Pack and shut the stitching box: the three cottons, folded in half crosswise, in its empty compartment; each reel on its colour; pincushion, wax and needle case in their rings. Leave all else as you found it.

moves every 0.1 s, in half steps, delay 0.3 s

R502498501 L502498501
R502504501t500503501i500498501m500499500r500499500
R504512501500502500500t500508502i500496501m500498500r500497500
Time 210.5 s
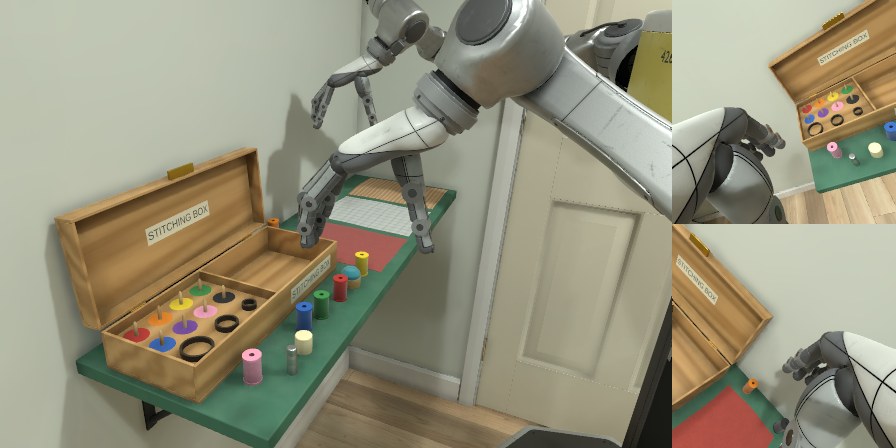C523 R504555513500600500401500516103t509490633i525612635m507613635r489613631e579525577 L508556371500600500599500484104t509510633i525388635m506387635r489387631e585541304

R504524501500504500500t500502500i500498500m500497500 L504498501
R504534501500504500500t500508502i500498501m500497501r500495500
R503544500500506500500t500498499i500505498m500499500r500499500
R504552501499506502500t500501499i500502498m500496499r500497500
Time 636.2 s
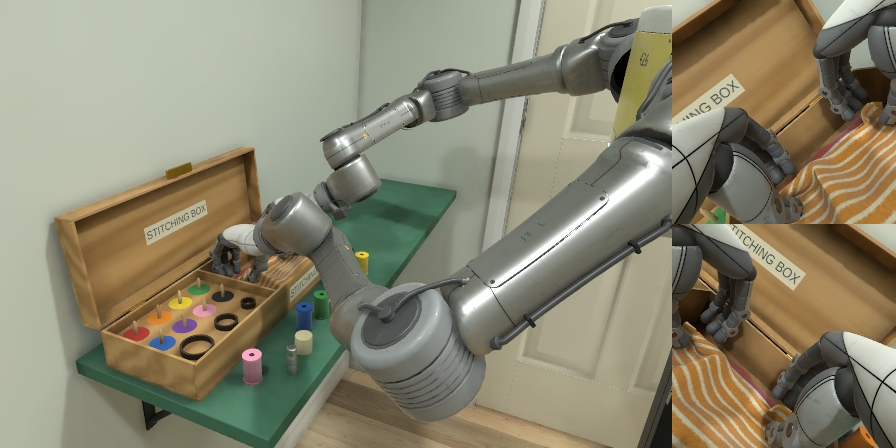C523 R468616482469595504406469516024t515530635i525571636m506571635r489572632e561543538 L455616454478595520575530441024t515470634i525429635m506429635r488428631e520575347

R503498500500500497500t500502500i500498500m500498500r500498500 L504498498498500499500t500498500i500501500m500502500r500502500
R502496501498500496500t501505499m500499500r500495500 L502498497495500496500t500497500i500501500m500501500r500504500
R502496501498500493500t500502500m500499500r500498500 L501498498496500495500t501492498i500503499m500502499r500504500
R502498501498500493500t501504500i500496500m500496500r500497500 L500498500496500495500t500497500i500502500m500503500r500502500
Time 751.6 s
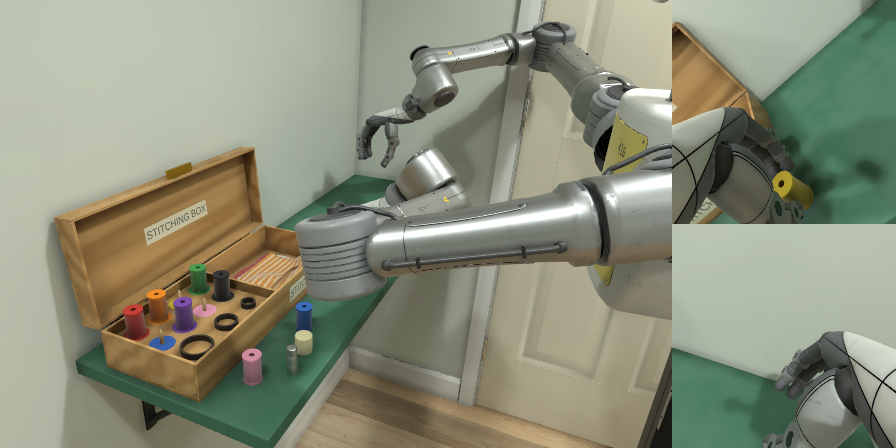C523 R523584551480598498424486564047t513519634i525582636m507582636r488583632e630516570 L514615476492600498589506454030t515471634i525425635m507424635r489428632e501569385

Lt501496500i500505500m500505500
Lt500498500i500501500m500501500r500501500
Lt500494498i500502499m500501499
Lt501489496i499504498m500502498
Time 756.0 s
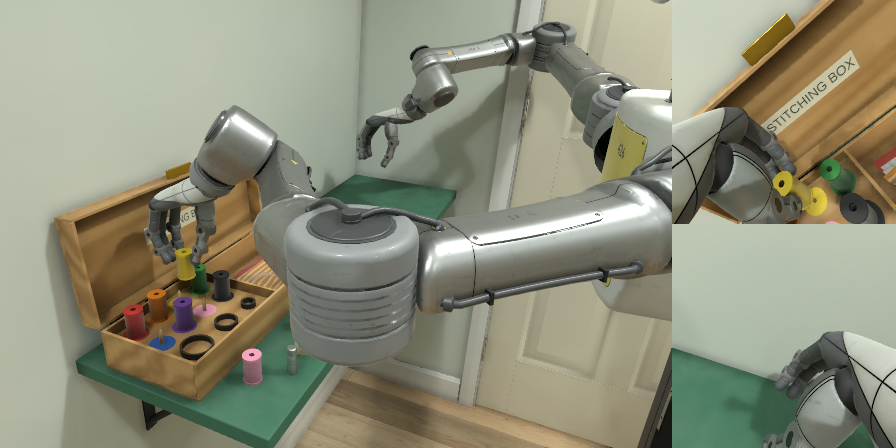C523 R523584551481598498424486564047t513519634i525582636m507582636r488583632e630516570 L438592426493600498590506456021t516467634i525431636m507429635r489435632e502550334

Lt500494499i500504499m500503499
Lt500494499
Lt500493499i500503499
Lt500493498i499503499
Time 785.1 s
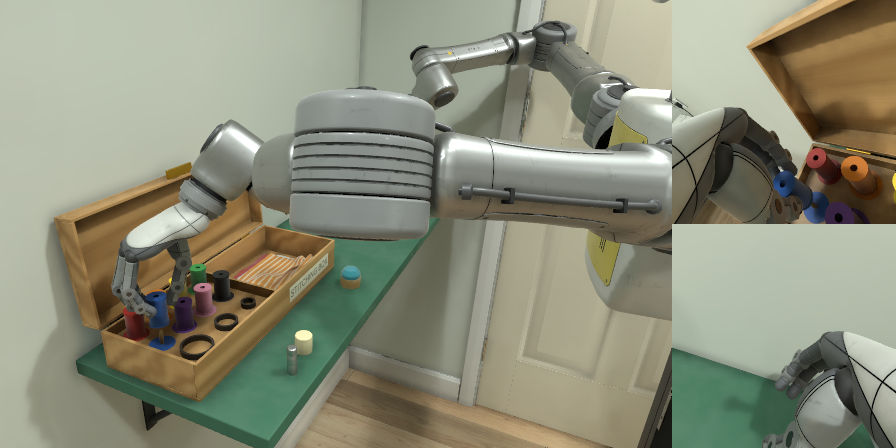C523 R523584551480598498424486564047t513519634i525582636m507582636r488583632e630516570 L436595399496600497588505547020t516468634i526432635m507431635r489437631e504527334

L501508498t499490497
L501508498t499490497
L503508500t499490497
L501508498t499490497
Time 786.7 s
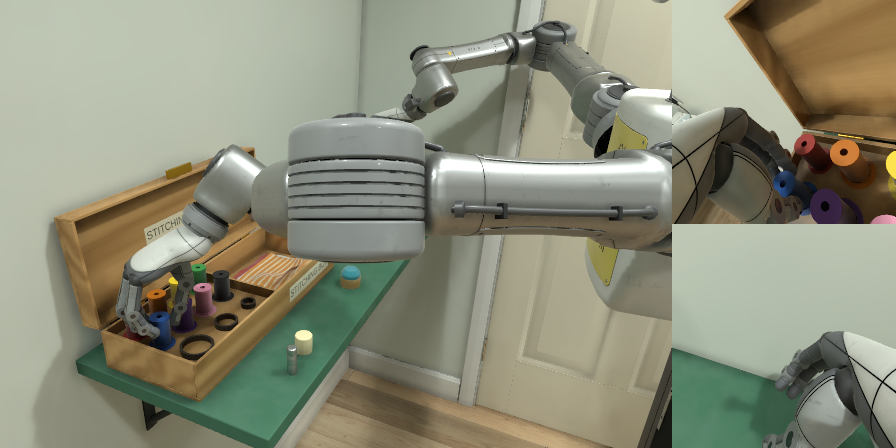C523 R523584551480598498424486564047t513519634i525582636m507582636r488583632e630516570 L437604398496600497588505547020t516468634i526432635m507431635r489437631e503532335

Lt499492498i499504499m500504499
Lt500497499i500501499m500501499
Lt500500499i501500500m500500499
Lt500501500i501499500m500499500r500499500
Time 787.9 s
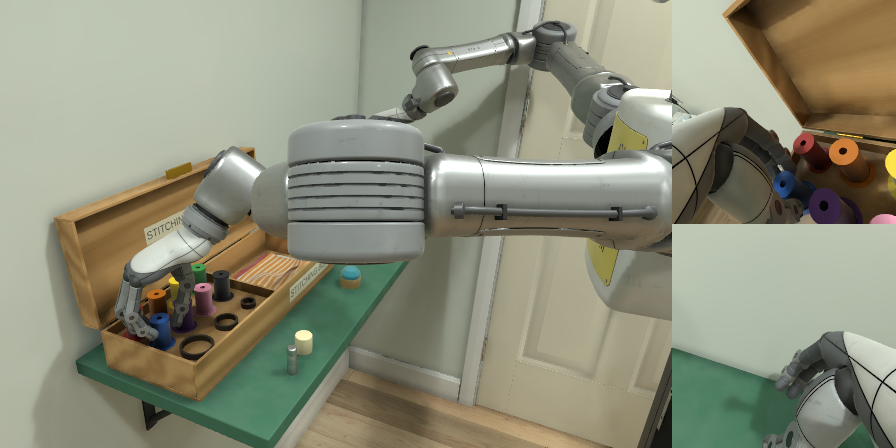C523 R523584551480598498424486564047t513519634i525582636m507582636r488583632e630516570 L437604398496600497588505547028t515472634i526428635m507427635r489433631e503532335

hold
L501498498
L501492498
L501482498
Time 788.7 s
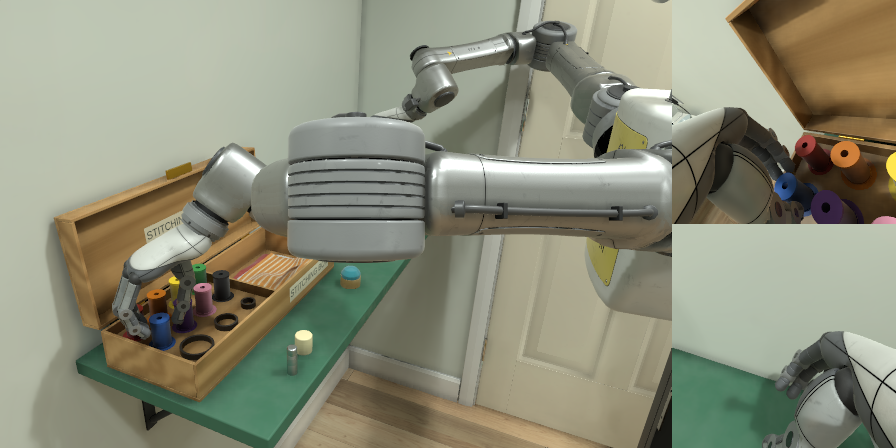C523 R523584551481598498424486564047t513519634i525582636m507582636r488583632e630516570 L437601398496600497588505547031t515473634i525425635m507425635r489425631e503530334

hold
hold
hold
L508498499500506500500e500492503
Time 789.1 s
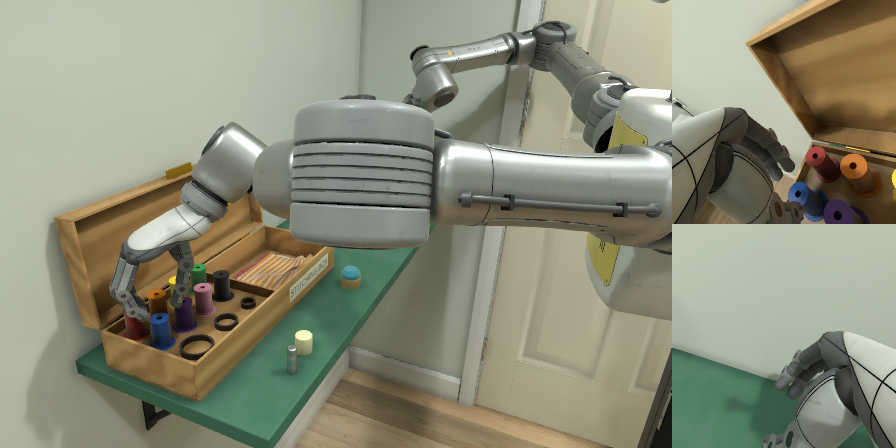C523 R523584551480598498424486564047t513519634i525582636m507582636r488583632e630516570 L437595399496600497588505547031t515473634i525425635m507425635r489425631e504528334

L518496503500510500500t500501500r500499500e504490495
L528494506500516500500
L536496510500524500500t500502500i500499500m500499500r500499500
L542496512499528502500t500501500
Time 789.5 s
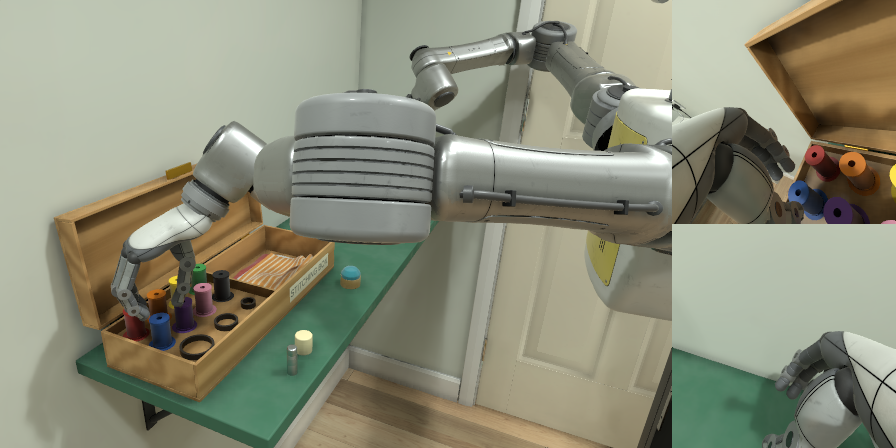C523 R523584551481598498424486564047t513519634i525582636m507582636r488583632e630516570 L438595399496600497590505544032t515473634i525425635m507425635r489425631e504526333

L546496515499532502500t500501500i500499500m500499500r500499500
L547496518500534500500t500501500i500499500m500499500
L547496518500534500500i500499500m500499500r500499500
L541496522500532500500t500501500i500499500
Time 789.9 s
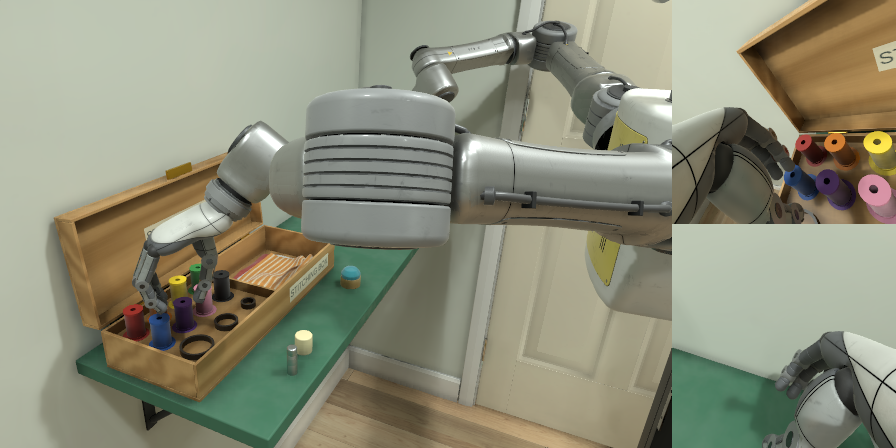C523 R523584551480598498424486564047t513519634i525582636m507582636r488583632e630516570 L446594402494600497597507525034t514474634i525424636m507424636r489423632e507526328

L538498526500532500500t500501500i500499500m500499500r500499500
L537500528498534499500t500501500e504496495
L537500528498534499500t500501500i500499500m500499500r500499500e504494495
L537500528500532500500t500501500
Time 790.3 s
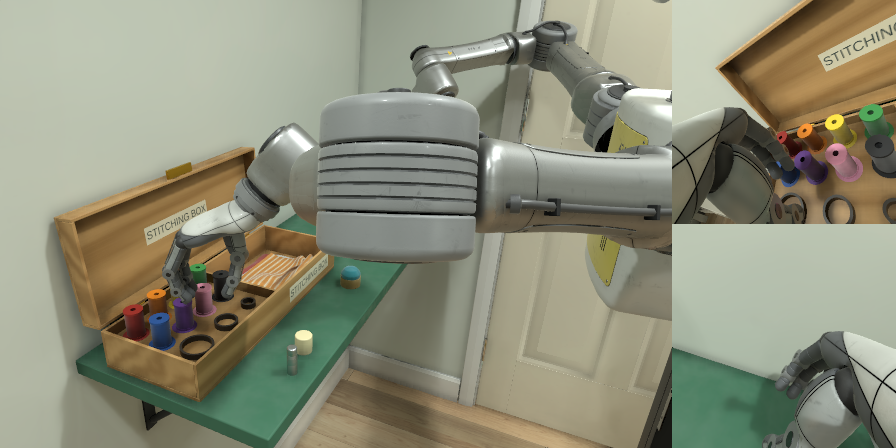C523 R523584551480598498424486564047t513519634i525582636m507582636r488583632e630516570 L455594407493600498600507500036t514475634i525423636m507423636r489422632e509525323

L537500528500532500500t500501500i500499500m500499500r500499500
L535502530498534499500t500501500
L535502530500534500500t500502500i500499500m500499500r500499500
L535500530500532500500
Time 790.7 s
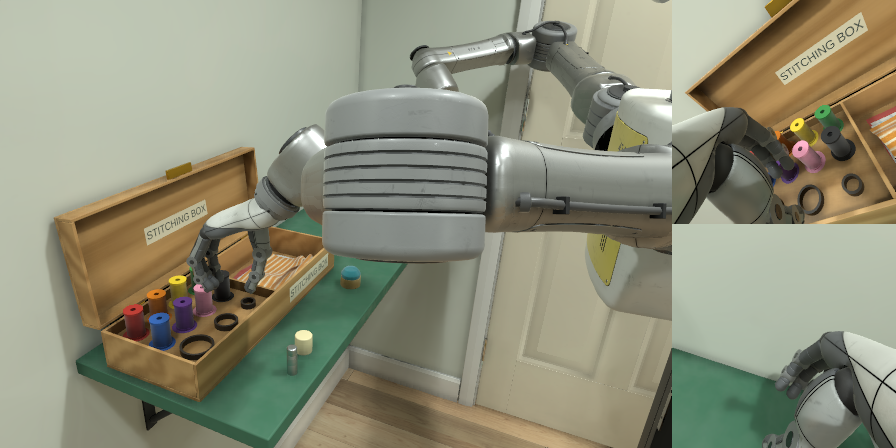C523 R523584551480598498424486564047t513519634i525582636m507582636r488583632e630516570 L463594413492600498597507476038t514476634i525422636m507422636r489421632e510525322

L535500527500532500500i500499500m500499500r500499500
L535500527499534502500
L537502528497534500500t500501500i500499500m500499500r500499500e498494503
L535502530498534499500e497492508
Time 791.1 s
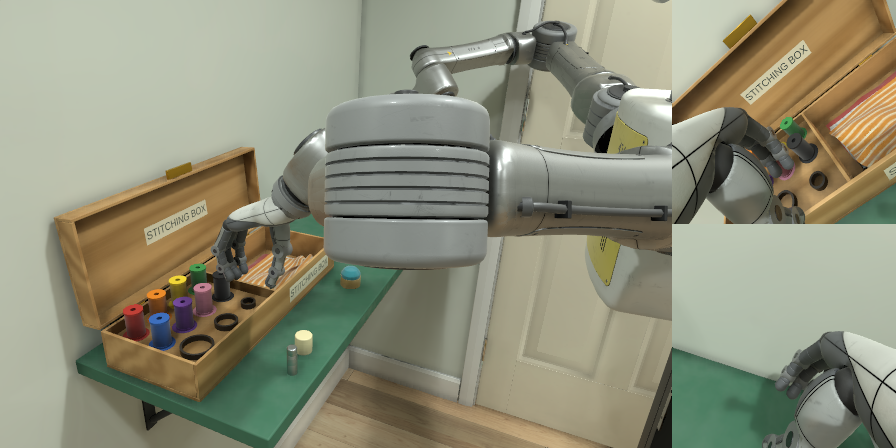C523 R523584551481598498424486564047t513519634i525582636m507582636r488583632e630516570 L470595420491600499588507453041t514478634i525421636m507421636r489420632e510525322

L535500530500532500500t500501500i500499500m500499500r500499500
L535500530500532500500t500501500
L537500528500534500500t500501500i500499500m500499500r500499500
L537500528498534499500t500501500
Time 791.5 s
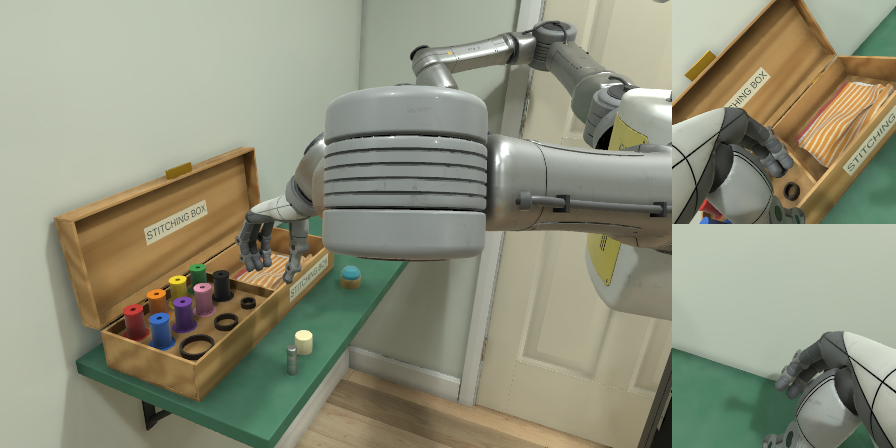C523 R523584551481598498424486564047t513519634i525582636m507582636r488583632e630516570 L477595427491600499573506432042t514479634i525420636m507420636r489419632e509524323

L533500525498530499500
L521500516500518500500
hold
L501498498
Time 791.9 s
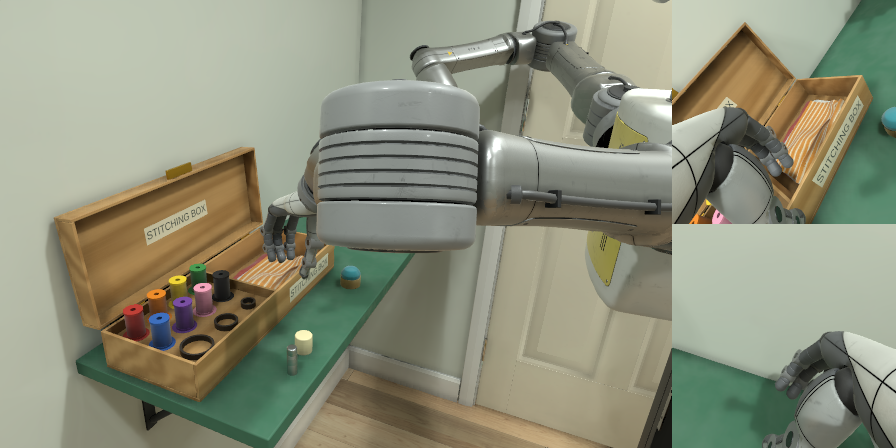C523 R523584551480598498424486564047t513519634i525582636m507582636r488583632e630516570 L485596433491600500555505417044t514480634i525419636m507419636r489418632e508524325

hold
L503498500500502500500t500501500i500499500m500499500r500499500
L516500512500514500500
L529500522499526502500t500501500r500499500
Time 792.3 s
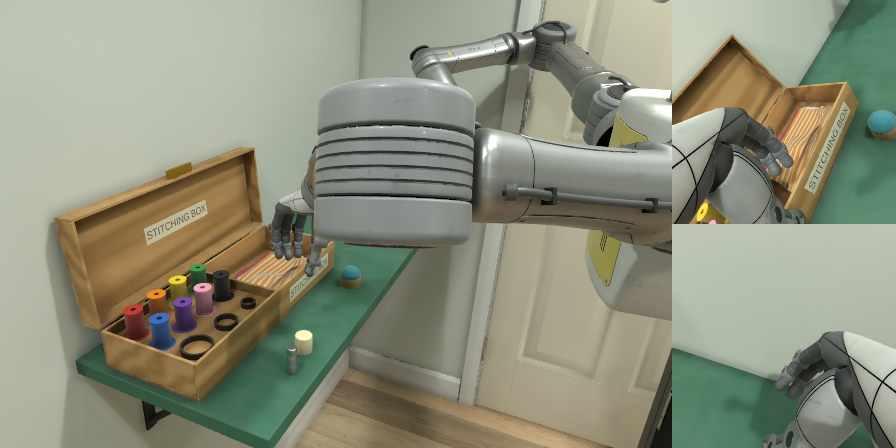C523 R523584551480598498424486564047t513519634i525582636m507582636r488583632e630516570 L485596434491600501552506415044t514480634i525419636m507419636r489418632e508524325

L534502528499532502500i500499500e492484524
L534504531499534502500t500501500m500499500r500499500e490484530
L530506533499534502500e489490532
L527508533499534502500t500501500i500499500m500499500r500499500
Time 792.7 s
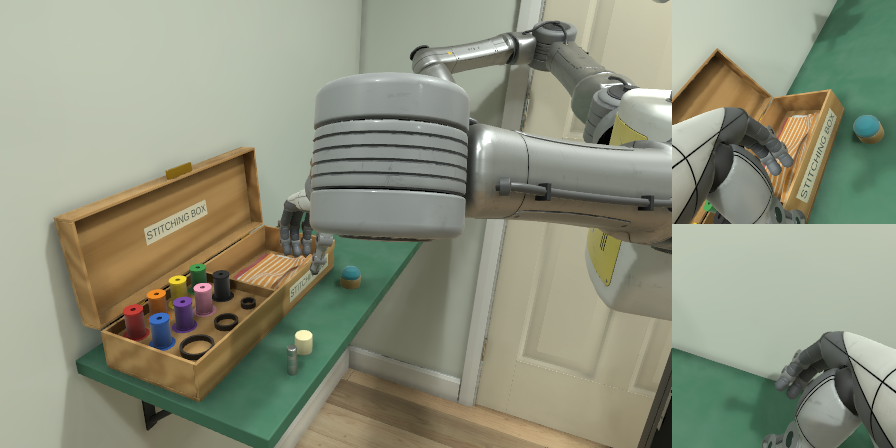C523 R523584551480598498424486564047t513519634i525582636m507582636r488583632e630516570 L490596438490599501538505408046t513481634i525418636m507418636r489417632e507522328

L527508533499532502500t500501500
L529508535500532503500t500501500i500499500m500499500r500499500
L529510535500534503500t500501500
L527510533499534502500t500501500i500499500r500499500
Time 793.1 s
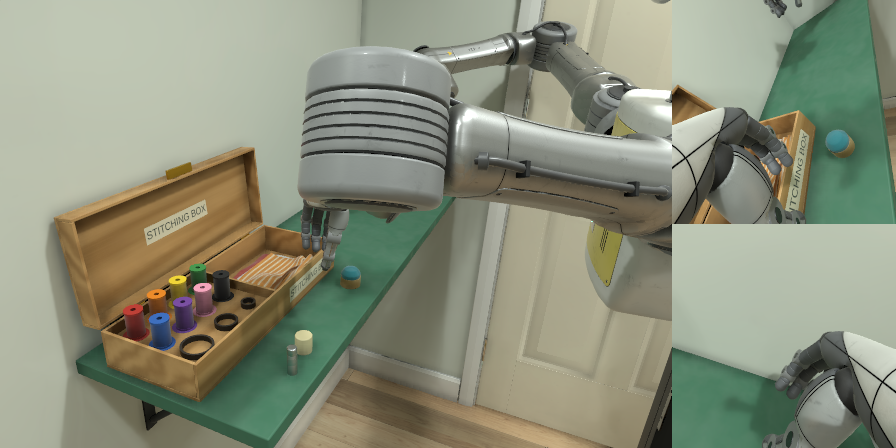C523 R523584551481598498424486564047t513519634i525582636m507582636r488583632e630516570 L496598446489599503514504401048t513481634i525417636m507417636r488416632e505520335

L526508535499532502500t500501500m500499500
L526508535500532503500t500501500i500499500r500499500
L529512535500532503500
L527516533499532502500e500460573
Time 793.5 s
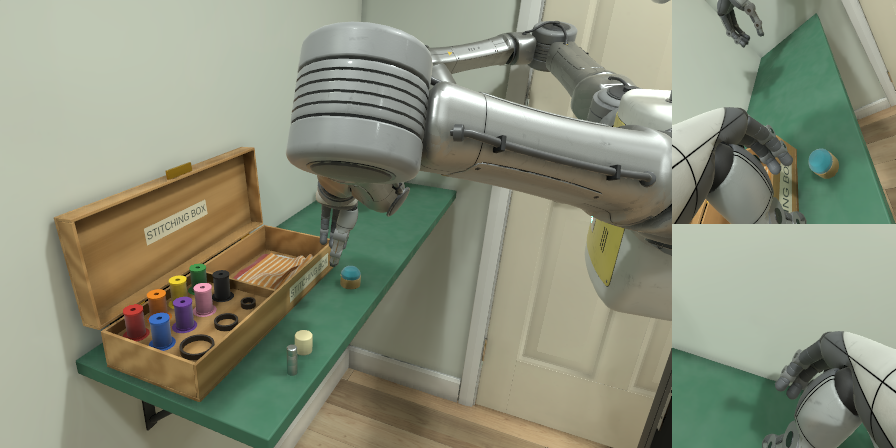C523 R523584551480598498424486564047t513519634i525582636m507582636r488583632e630516570 L501601454488599505489503401050t513482634i525416636m507416636r488415632e503516345

L522520527499526502500e503464572
L515522524499518502500e501478561
L512522514500512500500e498496542
L508520509500508500500
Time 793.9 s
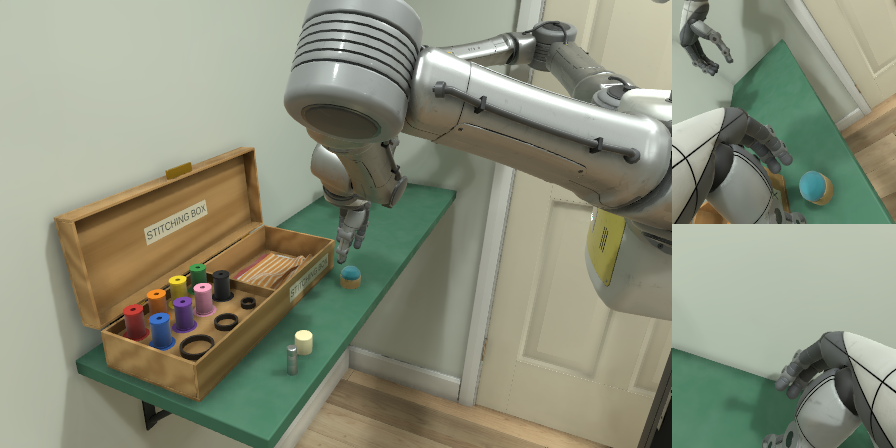C523 R523584551480598498424486564047t513519634i525582636m507582636r488583632e630516570 L507604461488599507467503406051t513483634i525415636m507415636r488415632e502509359

L506524502
L503528500
L502530497
L502530497
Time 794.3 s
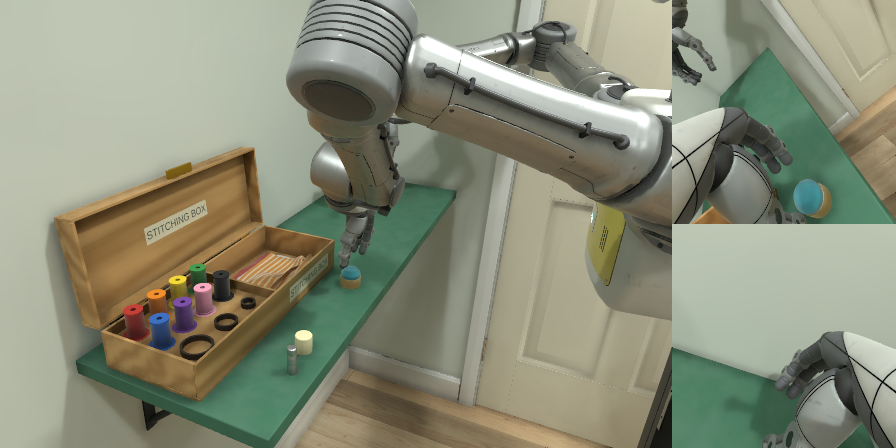C523 R523584551480598498424486564047t513519634i525582636m507582636r488583632e630516570 L508609464488599507461502408051t513483634i525415636m507415636r488415632e502511365

L502526497
L502520497
L501514498
L501510498
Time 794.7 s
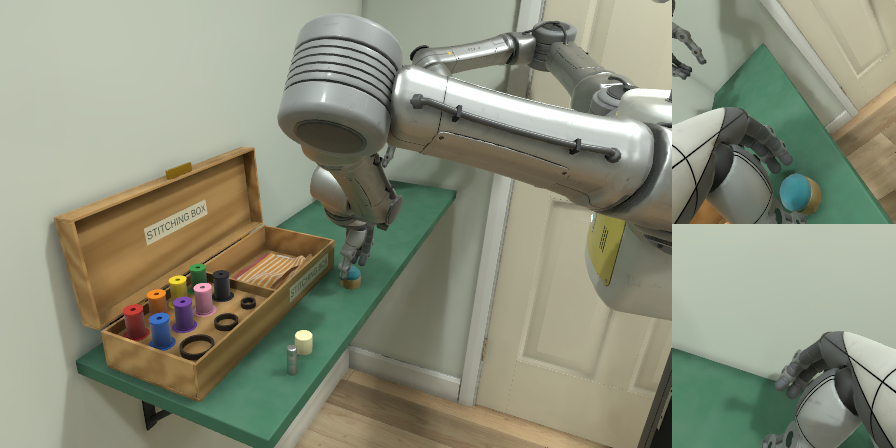C523 R523584551480598498424486564047t513519634i525582636m507582636r488583632e630516570 L508616464488599507461502408051t513483634i525415636m507415636r488415632e499518364

hold
hold
hold
hold
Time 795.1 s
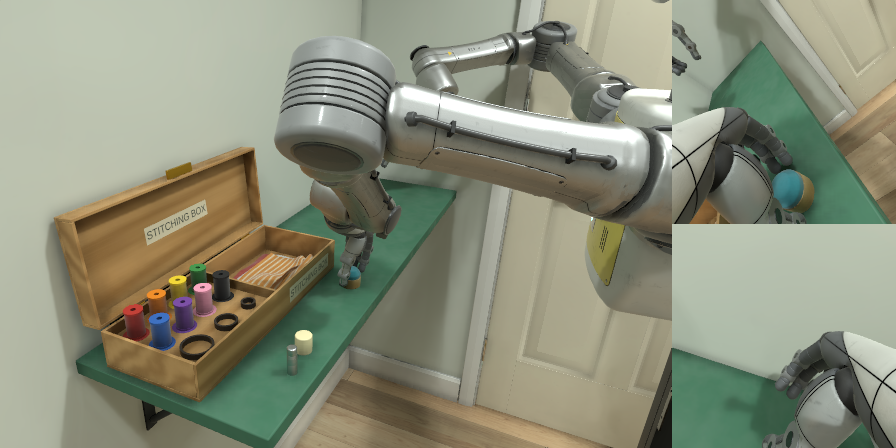C523 R523584551480598498424486564047t513519634i525582636m507582636r488583632e630516570 L508618464488599507461502408051t513483634i525415636m507415636r488415632e499521364

hold
L504500495
hold
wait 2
Lt500499500i500501500m500501499r500502500
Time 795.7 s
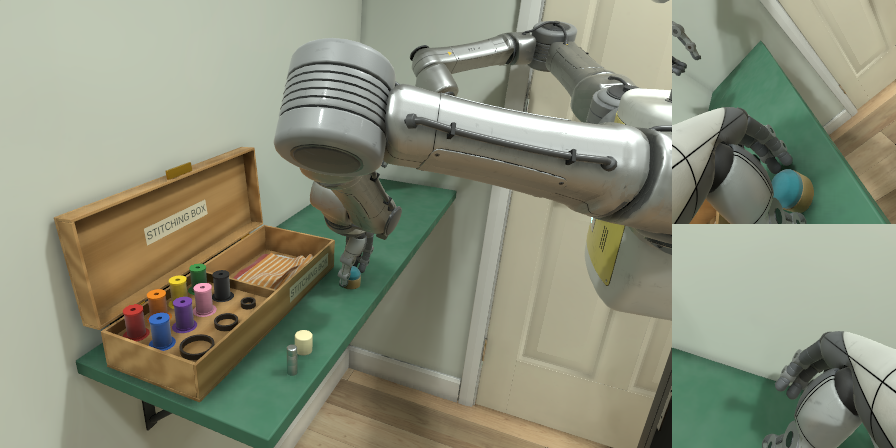C523 R523584551480598498424486564047t513519634i525582636m507582636r488583632e630516570 L508618464488599507461502408051t513483634i525415636m507415636r488415632e499522363

Lt500494499i499504499m500503499
Lt500499500i500502500m500502500
L501500498t500497500i500504500m500504500r500504500
Lt500498500i500501500m499500500
Lt500492499i500504499m500501499
L503498500t500499500i500501500m500502500
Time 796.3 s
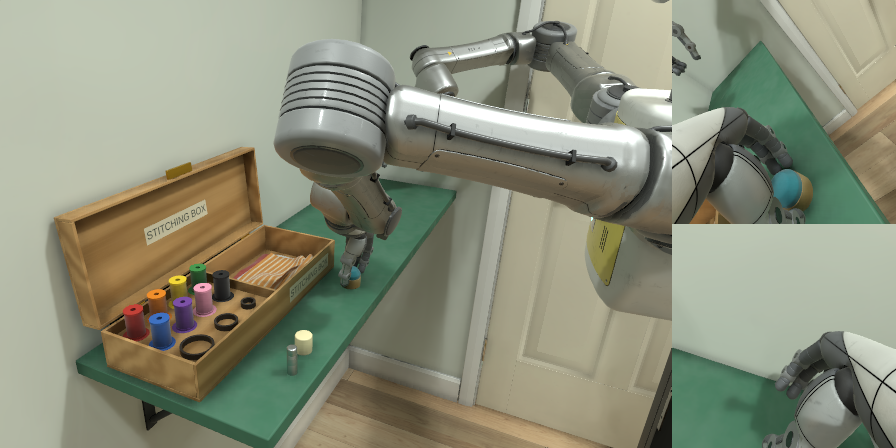C523 R523584551480598498424486564047t513519634i525582636m507582636r488583632e630516570 L508618464488599507461502408045t514480634i525419635m507419635r488418632e499522363

Lt500499500i500501500m500501500
Lt500496500i500503500m500502500r500505500
Lt500499500i500502500m500502500r500504500
Lt500498501i500504501m500504501r500505500
